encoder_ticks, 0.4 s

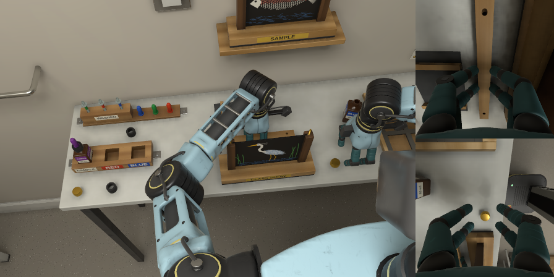R joints 73 49 -88 114 -105 84 68, 415 -157 67, 0 1 -100, -100 2 0, 39, tips 19 -28 131, 19 28 131, -19 28 131, -19 -28 131. L joints 53 15 -60 73 -129 95 -134, 523 76 18, 0 0 -100, -100 2 0, 15, tips 18 15 130, 19 -17 131, -19 -17 131, -19 15 130. Torso joints 713. Base. Camera 11 199 894, 51 1 -86, -10 -99 -7
2880,2600,1046,3348,855,3009,2816,39,19,-28,131,19,28,131,-19,28,131,-19,-28,131,2653,2220,1366,2884,575,3128,520,15,18,15,130,19,-17,131,-19,-17,131,-19,15,130,713,0,0,2048

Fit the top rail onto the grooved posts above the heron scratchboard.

2880,2600,1046,3348,855,3009,2816,40,19,-28,131,19,29,131,-19,29,131,-19,-28,131,2661,2222,1369,2893,581,3140,524,0,18,-7,119,19,20,108,-19,20,109,-19,-19,109,713,0,0,2048
